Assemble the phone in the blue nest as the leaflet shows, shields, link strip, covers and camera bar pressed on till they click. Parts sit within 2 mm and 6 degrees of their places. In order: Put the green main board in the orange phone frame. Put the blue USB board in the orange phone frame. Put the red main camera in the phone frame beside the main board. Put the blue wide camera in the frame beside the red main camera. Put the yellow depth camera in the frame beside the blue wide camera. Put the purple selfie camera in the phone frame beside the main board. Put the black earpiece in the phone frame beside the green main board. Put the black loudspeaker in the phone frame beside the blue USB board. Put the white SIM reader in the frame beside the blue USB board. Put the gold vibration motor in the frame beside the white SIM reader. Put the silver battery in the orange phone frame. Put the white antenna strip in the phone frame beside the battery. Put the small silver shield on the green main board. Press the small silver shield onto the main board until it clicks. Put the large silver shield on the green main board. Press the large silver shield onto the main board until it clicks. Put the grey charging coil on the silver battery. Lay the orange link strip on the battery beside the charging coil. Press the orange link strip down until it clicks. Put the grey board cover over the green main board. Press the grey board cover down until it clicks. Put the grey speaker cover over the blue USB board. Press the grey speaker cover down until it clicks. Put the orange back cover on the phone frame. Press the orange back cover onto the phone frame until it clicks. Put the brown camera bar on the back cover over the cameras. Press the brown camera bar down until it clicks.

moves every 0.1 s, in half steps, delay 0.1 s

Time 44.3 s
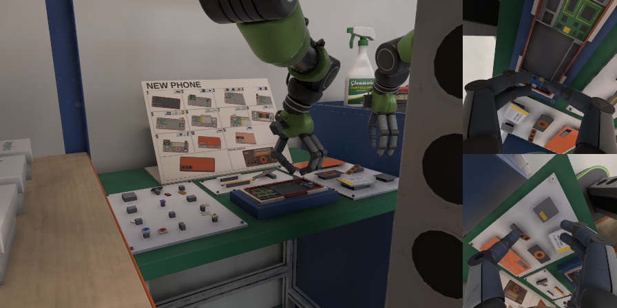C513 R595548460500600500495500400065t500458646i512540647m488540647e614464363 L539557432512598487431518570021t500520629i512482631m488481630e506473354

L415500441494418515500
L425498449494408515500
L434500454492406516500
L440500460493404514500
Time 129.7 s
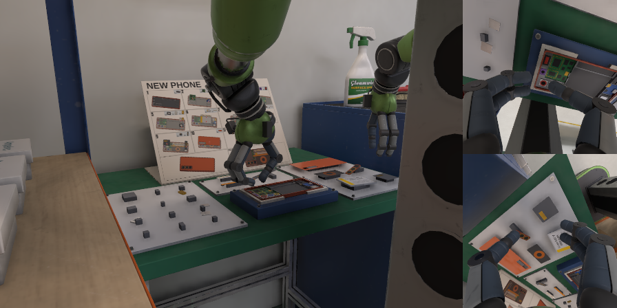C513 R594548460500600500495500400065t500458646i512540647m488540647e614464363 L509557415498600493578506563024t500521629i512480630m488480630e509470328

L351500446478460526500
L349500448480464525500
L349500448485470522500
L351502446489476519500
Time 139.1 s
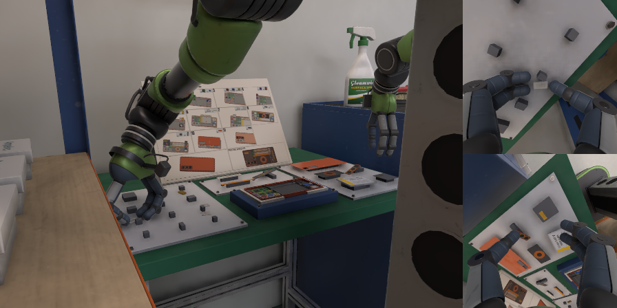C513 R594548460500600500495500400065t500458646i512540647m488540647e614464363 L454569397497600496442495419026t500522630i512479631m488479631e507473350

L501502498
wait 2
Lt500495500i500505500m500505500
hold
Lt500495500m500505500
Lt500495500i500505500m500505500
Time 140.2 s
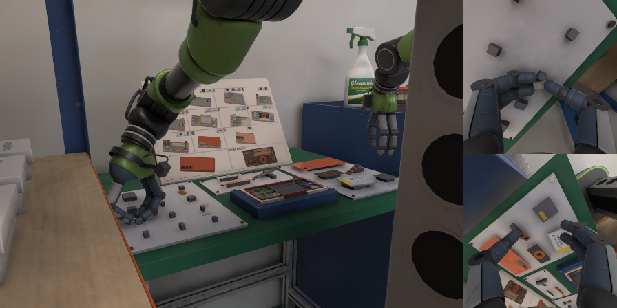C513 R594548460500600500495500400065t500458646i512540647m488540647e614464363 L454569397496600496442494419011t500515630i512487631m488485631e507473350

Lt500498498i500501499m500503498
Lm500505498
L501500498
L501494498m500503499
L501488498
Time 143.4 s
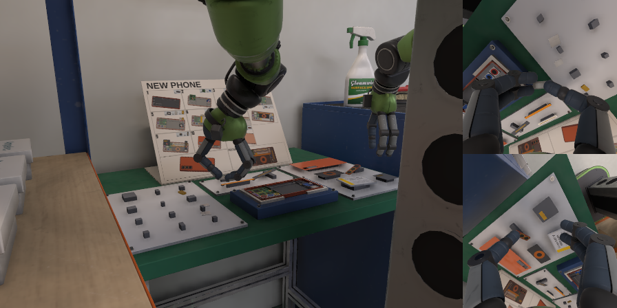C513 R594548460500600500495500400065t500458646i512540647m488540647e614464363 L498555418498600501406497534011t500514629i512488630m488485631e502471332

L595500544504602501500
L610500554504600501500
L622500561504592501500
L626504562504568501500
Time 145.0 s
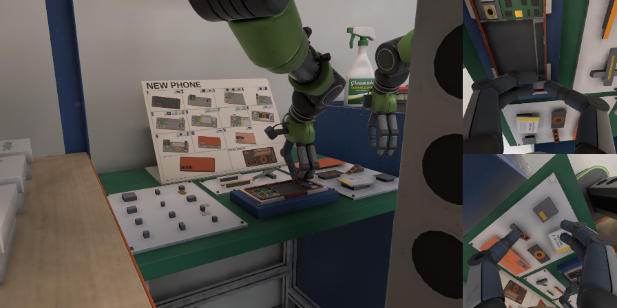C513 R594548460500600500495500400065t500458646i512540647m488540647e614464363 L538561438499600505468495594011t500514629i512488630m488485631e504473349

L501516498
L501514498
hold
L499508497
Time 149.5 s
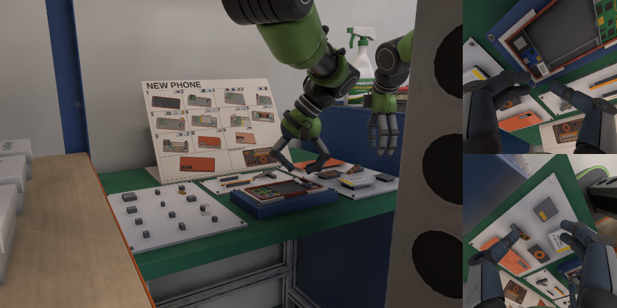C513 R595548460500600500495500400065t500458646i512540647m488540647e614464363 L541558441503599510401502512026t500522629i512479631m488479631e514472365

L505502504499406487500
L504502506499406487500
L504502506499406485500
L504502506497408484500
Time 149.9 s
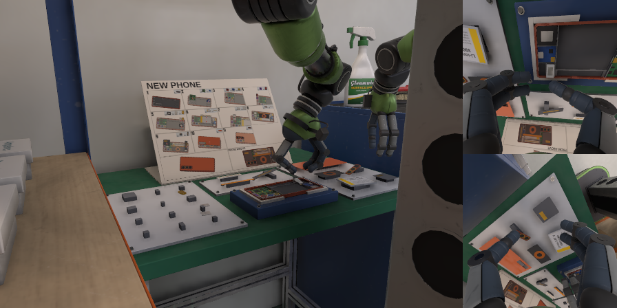C513 R595548460500600500495500400065t500458646i512540647m488540647e614464363 L542559442505599513409510460026t500522629i512479631m488479631e516471372

L505504508497410484500
L508508512497422486500
L510510514498438489500
L508514512499462491500
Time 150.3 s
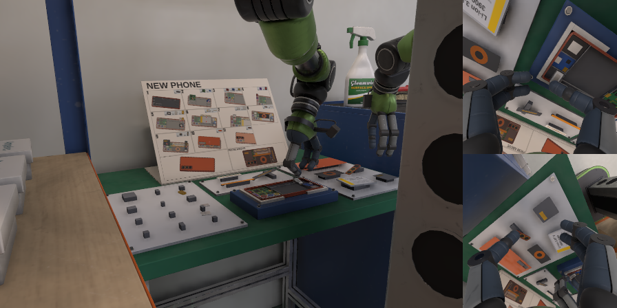C513 R595548460500600500495500400065t500458646i512540647m488540647e614464363 L543560444507599515442516420026t500522629i512479631m488479631e517470377

L504516506
L502514501
hold
L500506496500500500500t500501501
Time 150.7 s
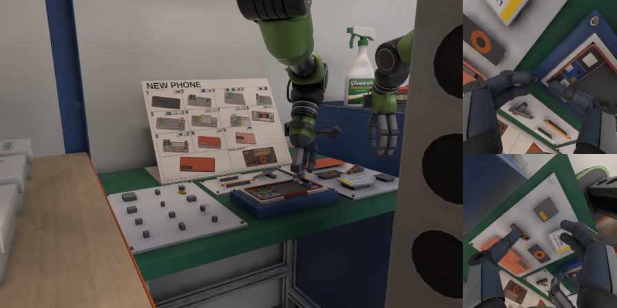C513 R595548460500600500495500400065t500458646i512540647m488540647e614464363 L544562446508599515456517412025t500521629i512479631m488479631e517468380

L497506497
L495504496t500502502
L493504495t500503502
L494504493
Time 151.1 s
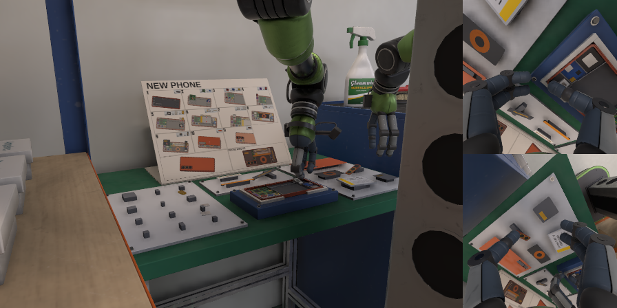C513 R595548460500600500495500400065t500458646i512540647m488540647e614464363 L544562445507599515457517411024t500520628i512479631m488479631e517468380

L492504493t500504503
Lt500505503
hold
L496500494t500506503
L494494493t500506504
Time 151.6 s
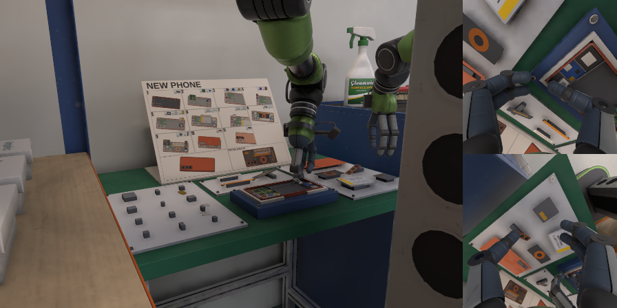C513 R595548460500600500495500400065t500458646i512540647m488540647e614464363 L543562445508599515457517411024t500520628i512479631m488479631e517469380

L487484484t500507504
L480476473
L476474467
L479476471t500499499
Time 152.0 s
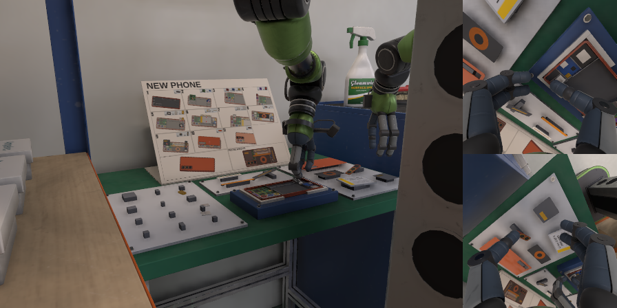C513 R595548460500600500495500400065t500458646i512540647m488540647e614464363 L542560444507599515457517411029t500525632i512479631m488479631e516470377

L486484480t500496498
L493492489
Lt500498498
Lt500499499
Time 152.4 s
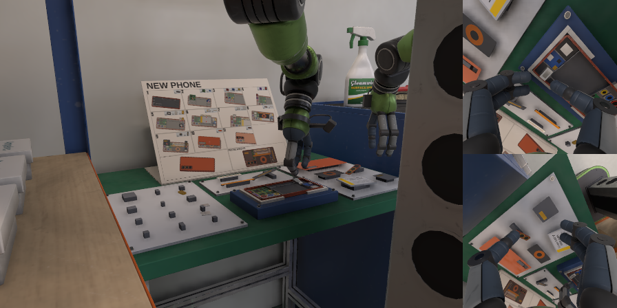C513 R594548460500600500495500400065t500458646i512540647m488540647e614464363 L539557440508599515456517412027t500523631i512479631m488479631e513471371

hold
hold
L494500504502490501500
L491500512502478501500
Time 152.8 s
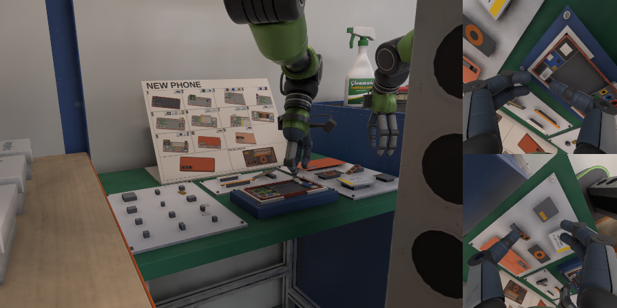C513 R594548460500600500495500400065t500458646i512540647m488540647e614464363 L539557440508599515456517412026t500522630i512479631m488479631e513471371

L490502515504460501500
L492502516504444501500
L493502514506432502500
L493502514508424501500
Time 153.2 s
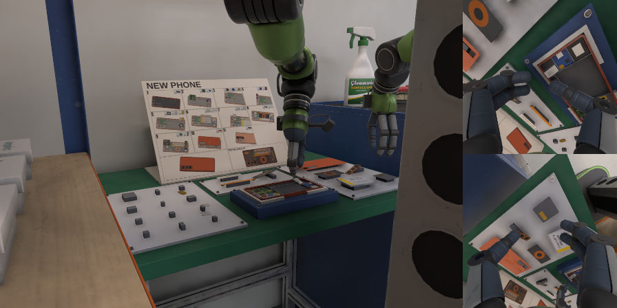C513 R595548460500600500495500400065t500458646i512540647m488540647e614464363 L538558443503598518478518404026t500522630i512479631m488479631e513471372

L491504514511420500500
L491506514513420499500
L487510517513432499500
L488512521511446500500
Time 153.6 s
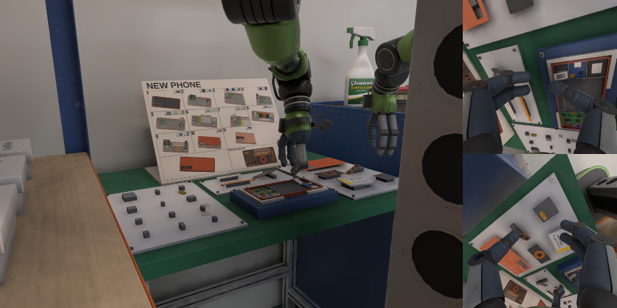C513 R595548460500600500495500400065t500458646i512540647m488540647e614464363 L536559445493597523521524405026t500522630i512479631m488479631e512471372

L491514518507468498500
L494516511504484500500
L497512503
L498508499
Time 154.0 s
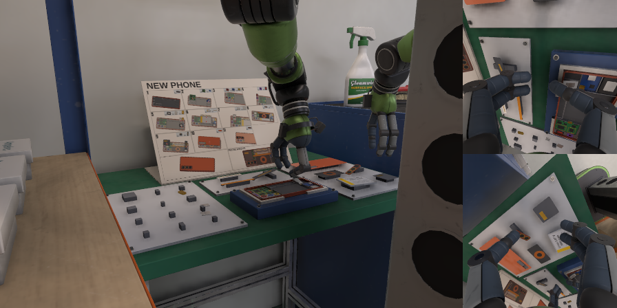C513 R594548460500600500495500400065t500458646i512540647m488540647e614464363 L534561448489596525538528412026t500522630i512479631m488479631e512471373

L501504498
L501502496
L502500494
L503500493
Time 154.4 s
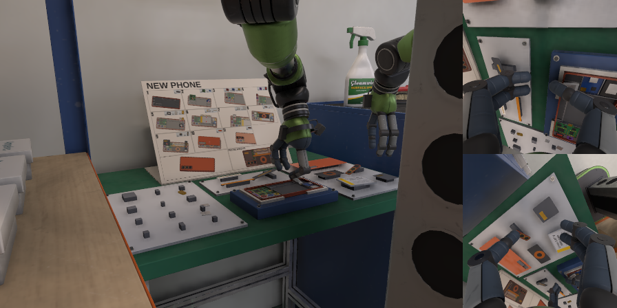C513 R594548460500600500495500400065t500458646i512540647m488540647e614464363 L534562448489596526539528412026t500522630i512479631m488479631e512471373

hold
L502500494
hold
L500498496
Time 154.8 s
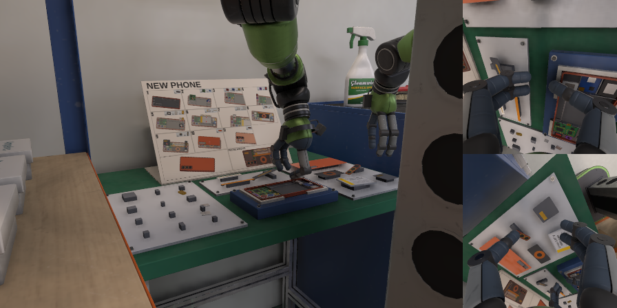C513 R594548460500600500495500400065t500458646i512540647m488540647e614464363 L535562448489596526539528412025t500522629i512479631m488479631e512471372

L500494496
L500490494
L504480484
L508472473
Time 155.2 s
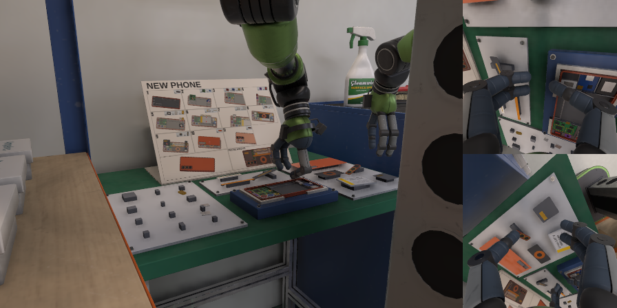C513 R594548460500600500495500400065t500458646i512540647m488540647e614464363 L535561447489596525538528412026t500522629i512479631m488479631e511471372

L510470467
L510476467
L507484477
hold
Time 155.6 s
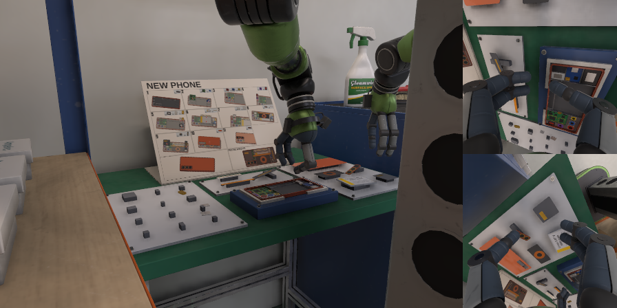C513 R594548460500600500495500400065t500458646i512540647m488540647e614464363 L536557442489596526538528412026t500522629i512479631m488479631e510472366

hold
hold
L501500498
hold
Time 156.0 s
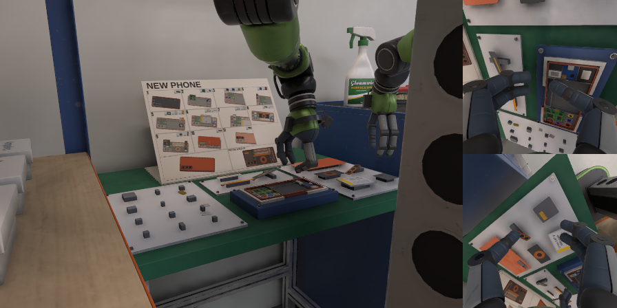C513 R594548460500600500495500400065t500458646i512540647m488540647e614464363 L537556442489596526539528412026t500522629i512479631m488479631e510473365

hold
L478502496500498500500t500495500i500505500m500505500
L453504493499494497500
L422504492499474491500t500495500i500505500m500505500
L405502490500454483500t500496498i500503499m500504498
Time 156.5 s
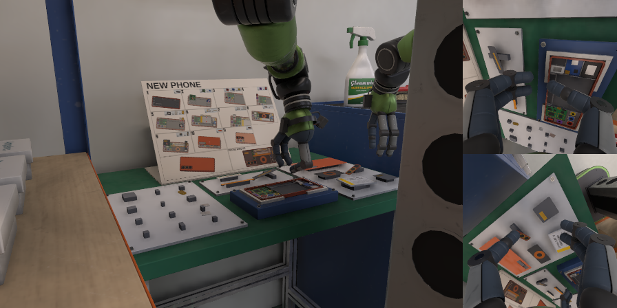C513 R595548460500600500495500400065t500458646i512540647m488540647e614464363 L532557441489596525540527413018t500518629i512483631m488483631e509473364

L401500491500432478500t500499500i500501500m500501500
L406500488498420476500m500501500
L415500492496414475500
L424500493496410475500
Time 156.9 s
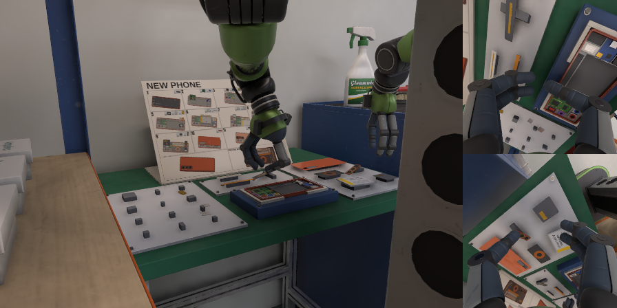C513 R594548460500600500495500400065t500458646i512540647m488540647e614464363 L517557440493598520572519434015t500516629i512485630m488485631e506473358

L430500493496410475500
L433500492496410477500
L433500492493410478500
L432498494493408480500
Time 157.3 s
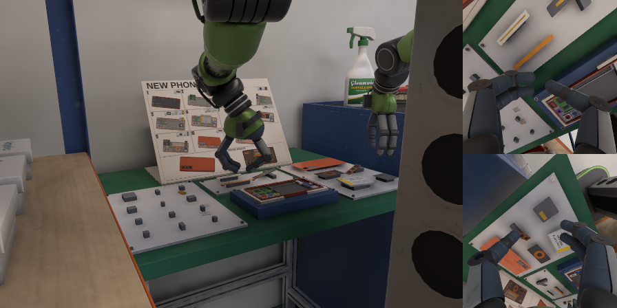C513 R594548460500600500495500400065t500458646i512540647m488540647e614464363 L505557439497599515597506478015t500516629i512485630m488485631e505473354

L430500493492408482500
L426500492489408483500
L415500492489408485500
L405502492488412487500
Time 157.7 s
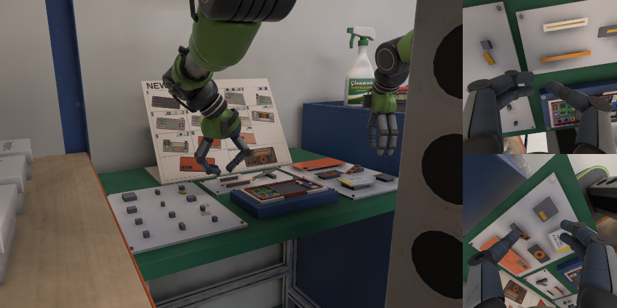C513 R594548460500600500495500400065t500458646i512540647m488540647e614464363 L493557438502600509595495530015t500516629i512485630m488485631e506473352

L397504489491430490500
L397508489494452493500
L410512490496474499500
L428514492
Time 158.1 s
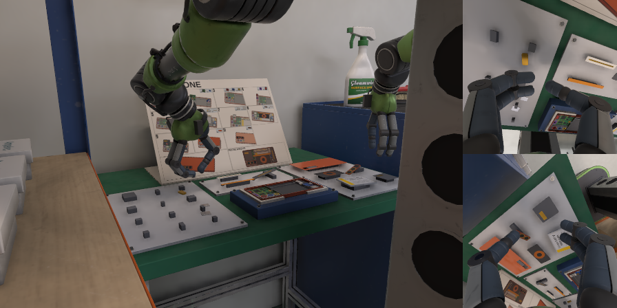C513 R594548460500600500495500400065t500458646i512540647m488540647e614464363 L477558436506600505576492564015t500516629i512485630m488485631e505473354

L456516497
L480516497
L494512498
L501508498
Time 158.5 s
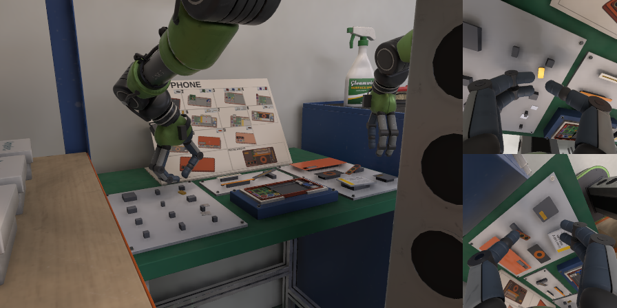C513 R594548460500600500495500400065t500458646i512540647m488540647e614464363 L470561436506600504575493566015t500516629i512485630m488485631e502473358

hold
L503502499
hold
hold
L502516501500492500500
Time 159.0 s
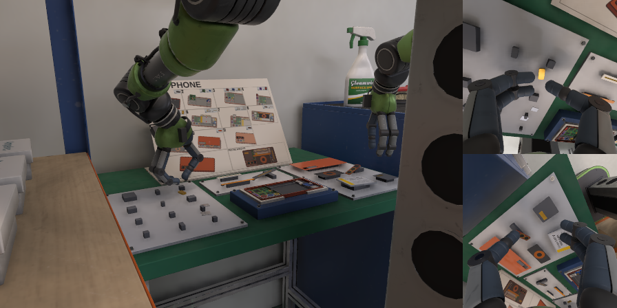C513 R594548460500600500495500400065t500458646i512540647m488540647e614464363 L470562436505600504575493566015t500516629i512485630m488485631e501473358

L506532502500484500500
L506540502500484500500
L504534500
L502524501
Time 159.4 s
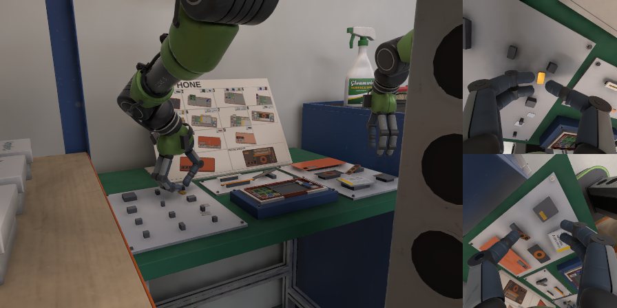C513 R594548460500600500495500400065t500458646i512540647m488540647e614464363 L470567436505600504570493571015t500516629i512485630m488485631e501473359

L502516501
L502510501
hold
hold
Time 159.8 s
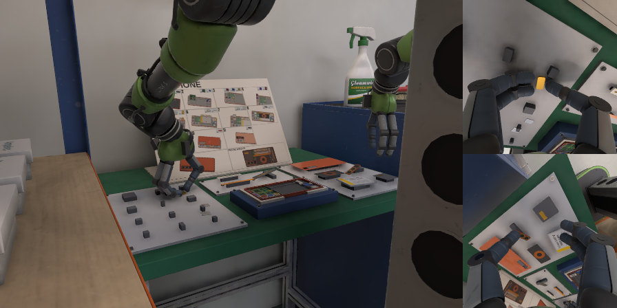C513 R594548460500600500495500400065t500458646i512540647m488540647e614464363 L470569436505600505569493572014t500516629i512485630m488485630e500473360

hold
Lt500496500i500504500m500504500
Lt500495500m500505500
Lt500495500i500504500
Lt500495500i500504500m500504500
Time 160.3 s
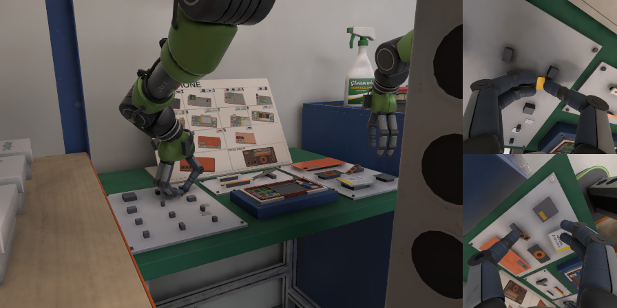C513 R594548460500600500495500400065t500458646i512540647m488540647e614464363 L471569436505600505569493572008t500513629i512488630m488489630e500473360

Lt500498500i500504500m500505500
Li500501500m500501500
Lt500499499m500501499
L501498496i500500499m500500499
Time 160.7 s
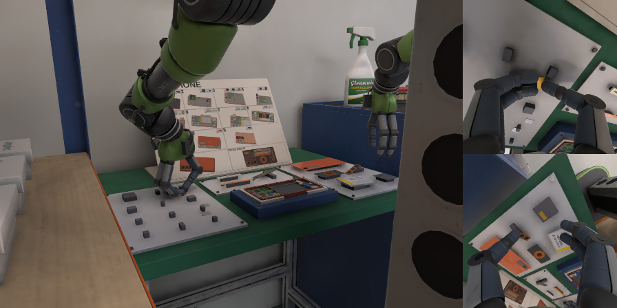C513 R594548460500600500495500400065t500458646i512540647m488540647e614464363 L470569436505600505569493572003t500511629i512490631m488491631e500473360

L501492496t500498499i500502499m500502499
L501484496
L501476498
L501470498
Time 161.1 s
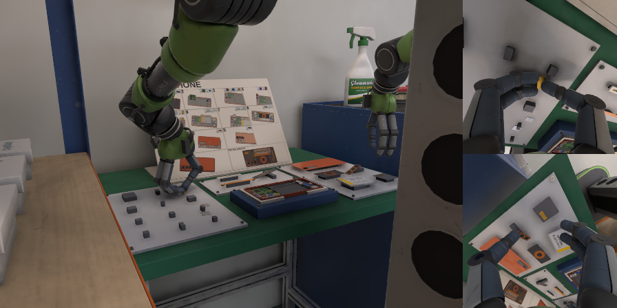C513 R594548460500600500495500400065t500458646i512540647m488540647e614464363 L471568436505600505569493572003t500510629i512490630m488491630e501473360

L499466497
L499470497
L501478498
L501486498
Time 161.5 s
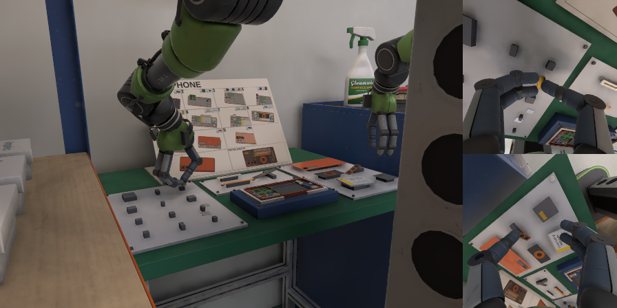C513 R594548460500600500495500400065t500458646i512540647m488540647e614464363 L470564436505600505569493572003t500510629i512491630m488491630e502473357

hold
hold
L500498500
hold
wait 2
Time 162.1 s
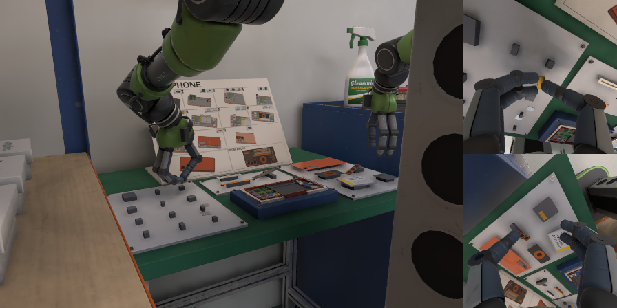C513 R594548460500600500495500400065t500458646i512540647m488540647e614464363 L470562436505600505569493572003t500510629i512491630m488491630e502473357

L520484499
L542472501
L580464502502504501500
L612468503502510501500
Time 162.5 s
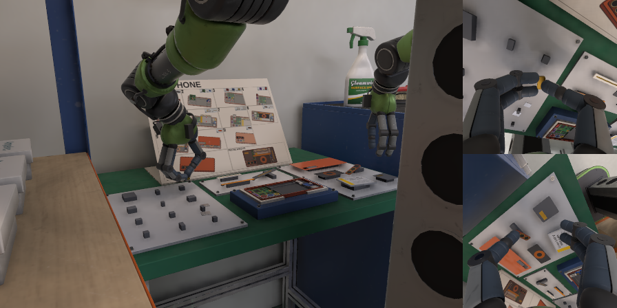C513 R594548460500600500495500400065t500458646i512540647m488540647e614464363 L473560436505600505569493572003t500510629i512491630m488491630e504473355

L639476505500518500500
L655486507501524498500
L664494506501530498500
L667498505501532498500
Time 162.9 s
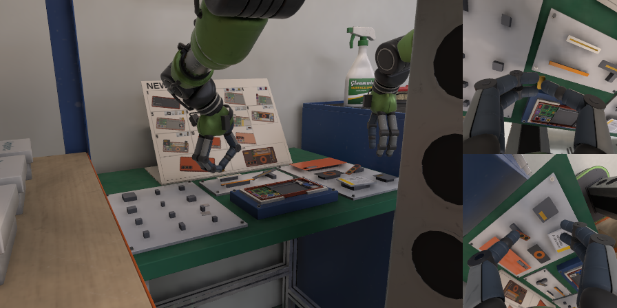C513 R594548460500600500495500400065t500458646i512540647m488540647e614464363 L496556437505600504576494564003t500510629i512491630m488491630e508473348

L666500507501532498500
L664502506501528498500
L654504506501520496500
L635508506
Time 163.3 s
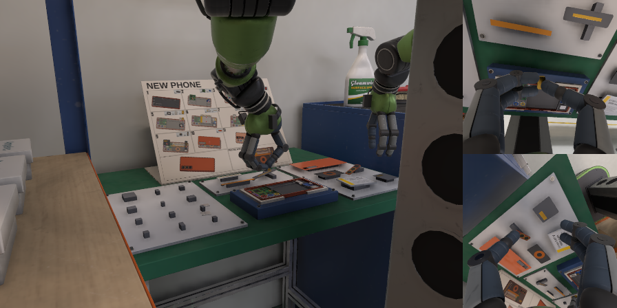C513 R594548460500600500495500400065t500458646i512540647m488540647e614464363 L523556438505600503586494550003t500510629i512491630m488491630e506473346

L605512505
L578516503501502498500
L549516501
L525516501
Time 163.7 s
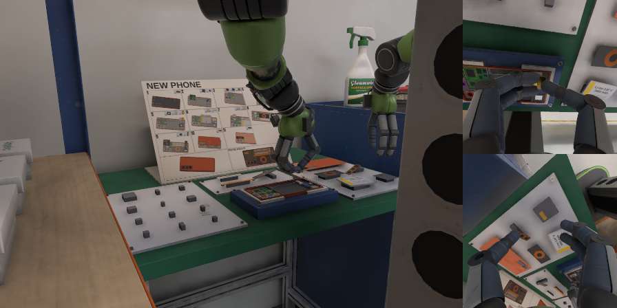C513 R595548460500600500495500400065t500458646i512540647m488540647e614464363 L539557439505600503588494548003t500510629i512491630m488491630e505473349

L509514499
hold
hold
L500502500
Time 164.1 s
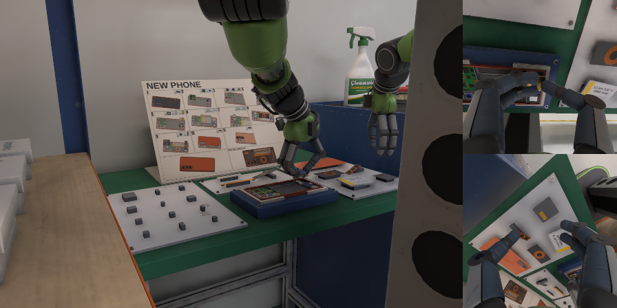C513 R594548460500600500495500400065t500458646i512540647m488540647e614464363 L542560439506600503588493547003t500510629i512491630m488491630e505473351

hold
hold
hold
L498504499
L496508499
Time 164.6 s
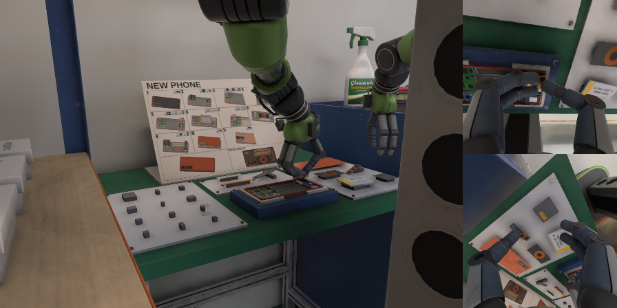C513 R594548460500600500495500400065t500458646i512540647m488540647e614464363 L542560439506600503588493547003t500510629i512491630m488491630e505473351

L498512499
L498512499
L501508498t500498499i500500501
L501506498
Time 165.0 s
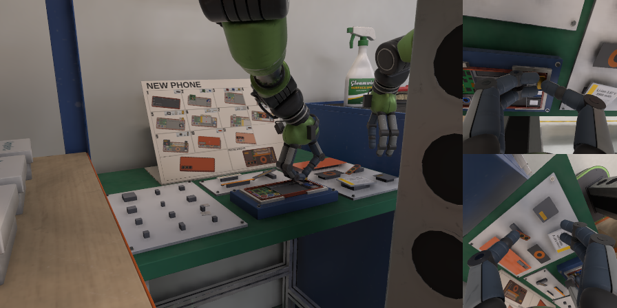C513 R594548460500600500495500400065t500458646i512540647m488540647e614464363 L542562439506600503588493547003t500510629i512491630m488491630e506473352

hold
Li500501499
hold
hold
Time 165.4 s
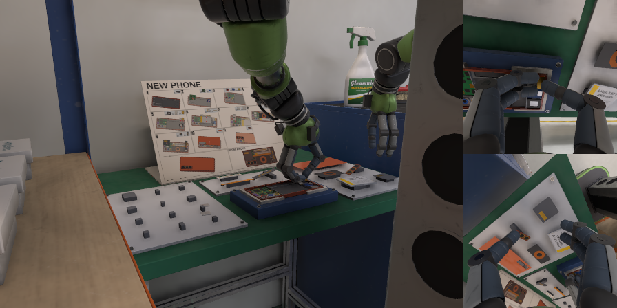C513 R594548460500600500495500400065t500458646i512540647m488540647e614464363 L542563439506600504588493547003t500510629i512490630m488491631e506473352

Lt500499500m500501500
Lt500500499i500500501m500501500
Lt500502500i500498500m500498500
Lt500503500i500497500m500497500
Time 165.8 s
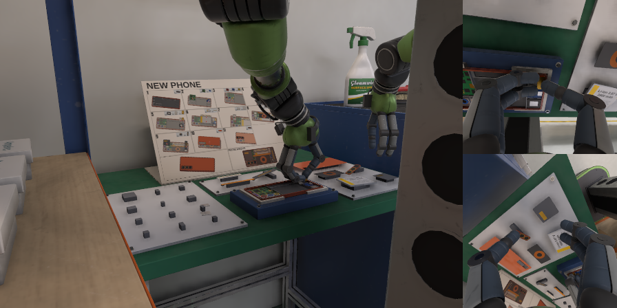C513 R594548460500600500495500400065t500458646i512540647m488540647e614464363 L542563439506600504588493547003t500510629i512490630m488491631e506473352

Lt500505500i500495500m500495500
Lt500508500i500491500m500491500
hold
Lt500505501i500493501m500495500
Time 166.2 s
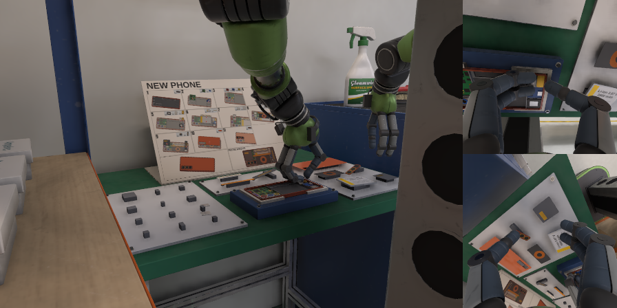C513 R594548460500600500495500400065t500458646i512540647m488540647e614464363 L542563439506600504588493547015t500517629i512485630m488484631e506473352

hold
Li500497501
L498498499i500497501
L498494499
L499488497
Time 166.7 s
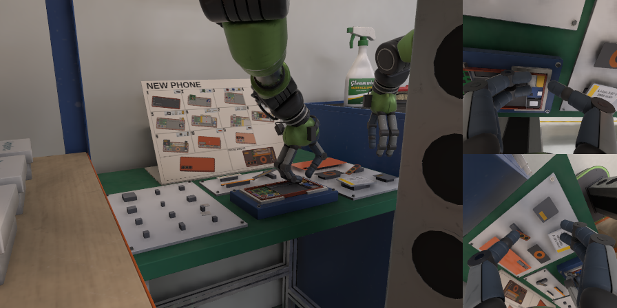C513 R594548460500600500495500400065t500458646i512540647m488540647e614464363 L542563439506600504588493547022t500520629i512480630m488481631e506473352

L501480498i500501500
L501474498
L500472500i500502500
L501476498
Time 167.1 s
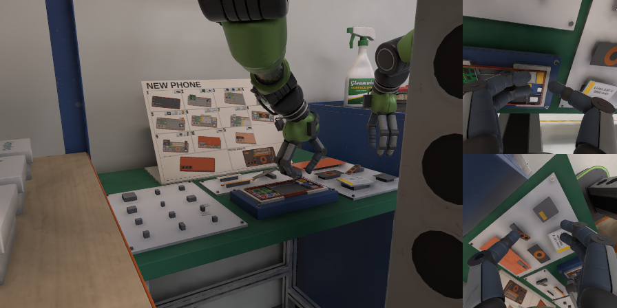C513 R594548460500600500495500400065t500458646i512540647m488540647e614464363 L542559439506600504588493547023t500520629i512480631m488481631e505473351

L501484498
L501490498
hold
hold
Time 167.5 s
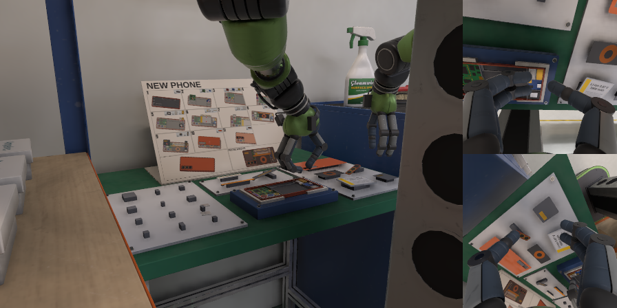C513 R594548460500600500495500400065t500458646i512540647m488540647e614464363 L542557439506600504588493547022t500520629i512480631m488481631e505473350

hold
L486482491
L469464480500504500500
L443452464502520501500
L424454452502542501500
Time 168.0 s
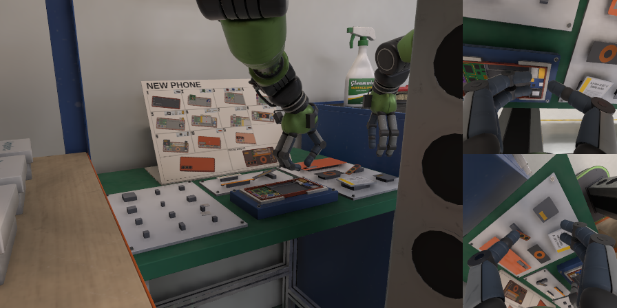C513 R594548460500600500495500400065t500458646i512540647m488540647e614464363 L540555438506600503588493547022t500520629i512480631m488481631e505473348

L419468448503566503500
L424480452504584506500
L436490459504596506500
L443494464504600506500
